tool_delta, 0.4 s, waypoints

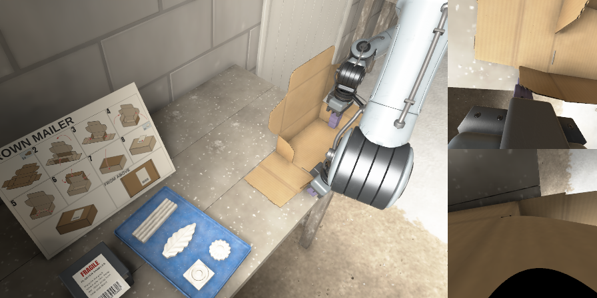R 415 835 895, -1 100 0, 70 1 72, 7. L 283 821 589, -14 95 29, 72 -10 69, 0. Base. Camera 1630, 2 74 67, 100 -3 0

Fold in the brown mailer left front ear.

R499502507499500499493 L563531526492482497501 B500500500
